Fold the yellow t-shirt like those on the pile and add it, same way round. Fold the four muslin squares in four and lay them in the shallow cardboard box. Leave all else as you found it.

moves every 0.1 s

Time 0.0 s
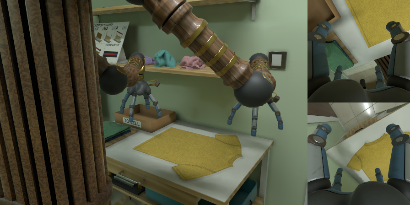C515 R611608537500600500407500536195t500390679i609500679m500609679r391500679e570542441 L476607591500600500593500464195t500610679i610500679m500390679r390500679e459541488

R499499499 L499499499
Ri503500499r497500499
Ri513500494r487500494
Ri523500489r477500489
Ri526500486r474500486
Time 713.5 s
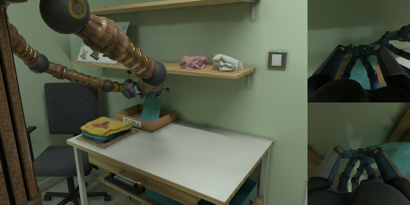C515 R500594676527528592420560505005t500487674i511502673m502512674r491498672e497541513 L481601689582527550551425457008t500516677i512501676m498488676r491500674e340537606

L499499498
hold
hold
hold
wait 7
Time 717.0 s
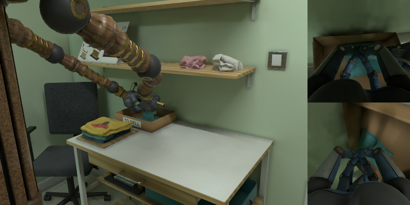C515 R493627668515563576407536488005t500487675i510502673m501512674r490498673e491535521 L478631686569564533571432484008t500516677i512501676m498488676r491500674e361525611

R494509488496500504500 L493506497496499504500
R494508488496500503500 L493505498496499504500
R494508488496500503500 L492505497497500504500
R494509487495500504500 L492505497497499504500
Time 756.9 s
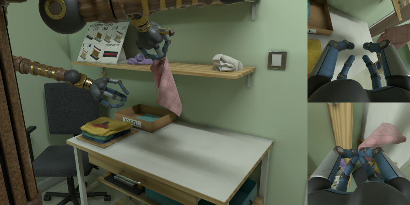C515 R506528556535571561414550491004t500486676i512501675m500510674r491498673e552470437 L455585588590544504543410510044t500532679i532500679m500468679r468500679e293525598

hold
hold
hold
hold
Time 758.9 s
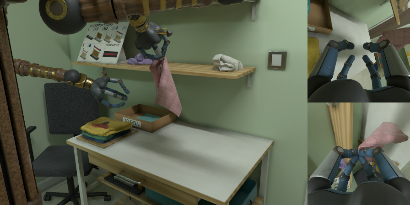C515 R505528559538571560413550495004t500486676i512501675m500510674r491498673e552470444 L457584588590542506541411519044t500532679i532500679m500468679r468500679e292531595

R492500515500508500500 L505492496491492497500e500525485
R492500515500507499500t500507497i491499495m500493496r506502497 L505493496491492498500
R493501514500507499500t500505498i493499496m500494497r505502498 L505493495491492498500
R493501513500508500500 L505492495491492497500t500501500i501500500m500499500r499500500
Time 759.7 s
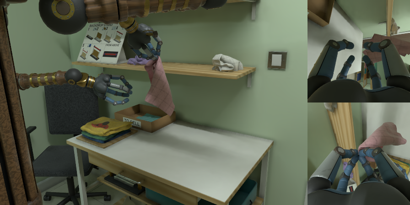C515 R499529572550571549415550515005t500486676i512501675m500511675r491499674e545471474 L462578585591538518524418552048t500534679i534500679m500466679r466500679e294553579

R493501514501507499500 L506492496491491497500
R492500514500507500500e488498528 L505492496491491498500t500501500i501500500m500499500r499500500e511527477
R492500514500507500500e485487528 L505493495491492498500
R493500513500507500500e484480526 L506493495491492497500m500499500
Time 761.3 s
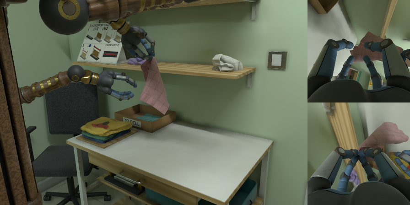C515 R493530585560571538420550532004t500487677i512502676m500511675r491498675e533463496 L467572583588537530502434575052t500536679i536500679m500464679r464500679e304573561

Rt500507496
Rm500490495r508502495
hold
Ri490498494
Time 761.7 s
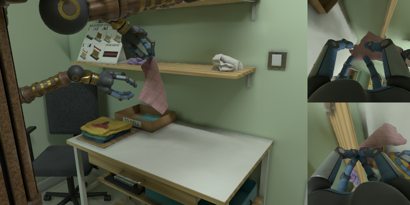C515 R493530585560571538420550532003t500487677i512502676m500510675r491499675e533463496 L467572583588537530502434575052t500536679i536500679m500464679r464500679e304573561

hold
hold
hold
hold
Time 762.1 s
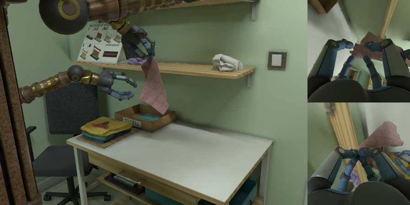C515 R493530585560571538420550532003t500487677i512502676m500510675r491499674e533463496 L467572583588537530502434575052t500536679i536500679m500464679r464500679e304573561

hold
hold
hold
hold
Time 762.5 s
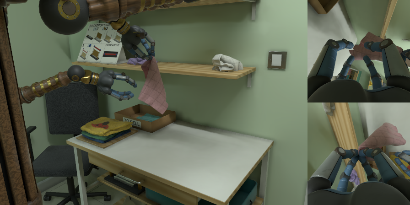C515 R493530585560571538420550532003t500487677i512502676m500510675r491499674e533463496 L467572583588537530502434575052t500536679i536500679m500464679r464500679e304573561

hold
hold
hold
hold
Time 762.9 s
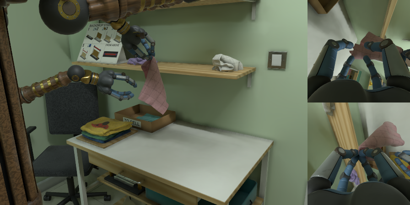C515 R493530585560571538420550532003t500487677i512502676m500510675r491499674e533463496 L467572583588537530502434575052t500536679i536500679m500464679r464500679e304573561

hold
hold
hold
hold
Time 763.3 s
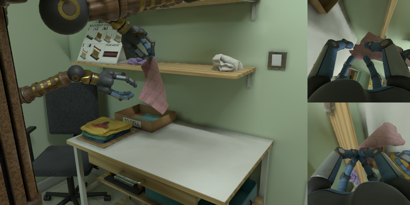C515 R493530585560571538420550532003t500487677i512502676m500510675r491499674e533463496 L467572583588537530502434575052t500536679i536500679m500464679r464500679e304573561

hold
hold
hold
hold
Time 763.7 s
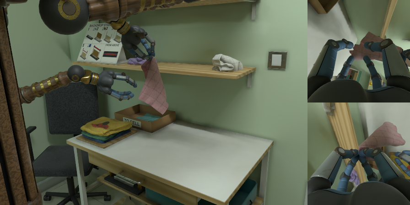C515 R493530585560571538420550532003t500487677i512502676m500510675r491499674e533463496 L467572583588537530502434575052t500536679i536500679m500464679r464500679e304573561

hold
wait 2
L502499501500501500500
L504499504500502499500t500499500i499500500m500501500r501500500
L505500507501503498500
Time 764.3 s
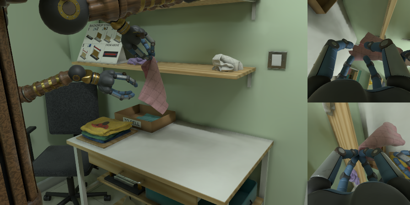C515 R493530585560571538420550532003t500487677i512502676m500510675r491499674e533463496 L468572585589536528503434575051t500535679i535500679m500465679r465500679e305572563

L506501509501504498500m501500500
L506500509500505498500t500499500m500501500
L506500509500505498500m499500500e500486518
L506499508501505498500t500497498i495500498m500505498r505500498e502488516
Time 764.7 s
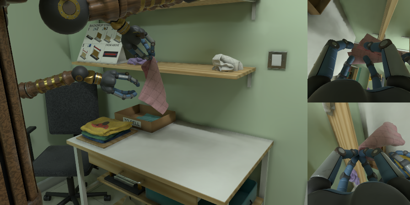C515 R493530585560571538420550532003t500487677i512502676m500510675r491499674e533463496 L471572589592534522507434575049t500534679i535500679m500465679r465500679e304567570

L506500508501505498500t500499500i498500500m500501500r502500500e502487518
L506500507501504498500t500498499i497500499m500503499r503500499e502485519
L506499507500504498500t500496499i494500498m500506498r506500498e503486518
L507500505t500501501i501500501m500499501r499500501e506492513
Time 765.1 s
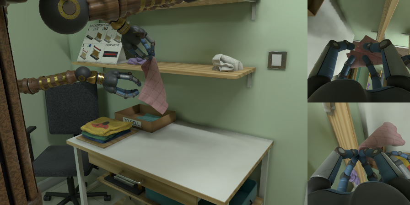C515 R493530585560571538420550532003t500487677i512502676m500510675r491499674e533463496 L474572593594531516510433574040t500531677i529500677m500470677r471500677e304561577

L509500503t500502501
L511500501
L512500499
L512500498i501500500
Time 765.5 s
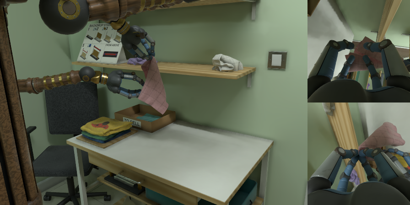C515 R493530585560571538420550532003t500487677i512502676m500510675r491499674e533463496 L479573594594531515510433574047t500533679i533500679m500467679r467500679e309561580

L512500498
L512499497
L512499498
L512499499
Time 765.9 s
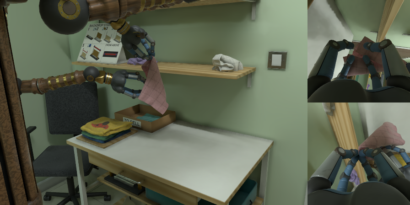C515 R493530585560571538420550532003t500487677i512502676m500510675r491499674e533463496 L484573594594531515510433574047t500533679i533500679m500467679r467500679e314563580

L511500499
L510499498
L508499498
L506499497
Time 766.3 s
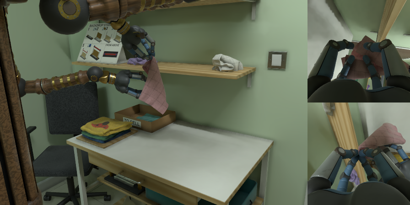C515 R493530585560571538420550532003t500487677i512502676m500510675r491499674e533463496 L489573594594531516510433574047t500533679i533500679m500467679r467500679e319564581

L504499498
L502499498
hold
hold
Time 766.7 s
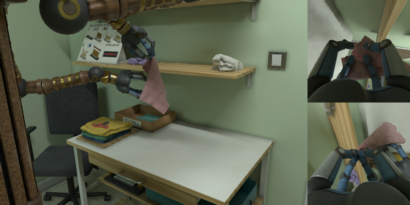C515 R493530585560571538420550532003t500487677i512502676m500510675r491499674e533463496 L490573593594531516510433574047t500533679i533500679m500467679r467500679e320564581

hold
hold
hold
hold
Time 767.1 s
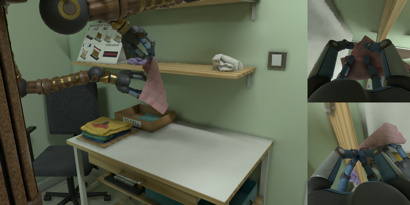C515 R493530585560571538420550532003t500487677i512502676m500510675r491499674e533463496 L490573593594531516510433574047t500533679i533500679m500467679r467500679e320564581

hold
hold
hold
hold
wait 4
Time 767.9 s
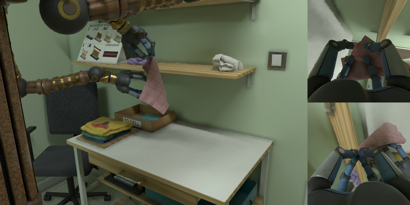C515 R493530585560571538420550532003t500487677i512502676m500510675r491499674e533463496 L490573593594531516510433574047t500533679i533500679m500467679r467500679e320564581

L497499500
L494499501r499500500
L491499502
R499499499500501500500 L489500502e491497500
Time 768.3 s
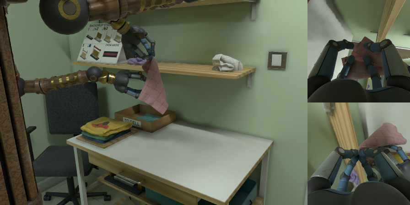C515 R493530585560571538420550532003t500487677i512502676m500510675r491499674e533463496 L487573594594531516510433574047t500533679i533500679m500467679r467500679e318563581

L489500500
L491500499t500501500i501500500m500499500r499500500
L492499498
L493500496m500499500
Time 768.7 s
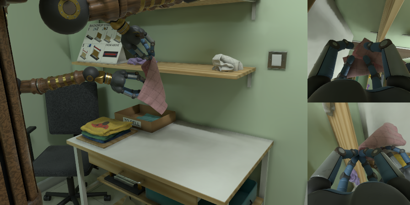C515 R493530585560571537420550533003t500487677i512502676m500510675r491499674e533463496 L483573594594531516510433574048t500534679i534500679m500466679r466500679e313563580

L494500495
R500499498 L495500494t500501500i501500500m500498500r499500500
L497500492
L498500490i501500500m500499500
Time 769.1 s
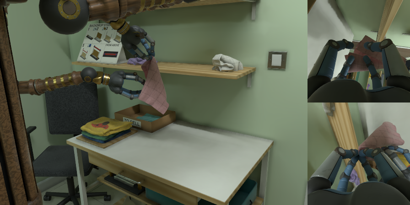C515 R493530585560571537420550533003t500487677i512502676m500510675r491499674e533463496 L481573592594531516510433574051t500535679i535500679m500464679r465500679e311563578

L501501490501499500500
L504501492501498499500
L507500494501497498500
L508500494501496498500
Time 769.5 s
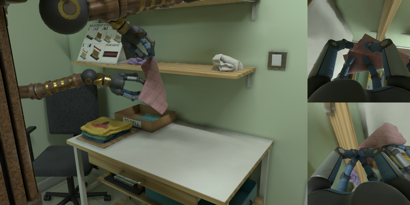C515 R493530585560571537420550533003t500487677i512502676m500510675r491499674e533463496 L483574589594529519506432573051t500535679i535500679m500464679r465500679e314569573

L509500495500495499500
L508499496500496499500e515518480
L507499499501498499500e512511488
L507500501e510504498
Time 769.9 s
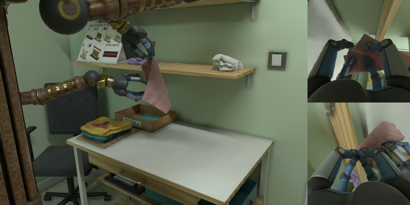C515 R493530585560571537420550533003t500487677i512502676m500510675r491499674e533463496 L487574589593528524502432573051t500535679i535500679m500464679r465500679e319576565

L506500502e509500503
L505499503e507499504
L504499503e506498504
L502499501e505498504
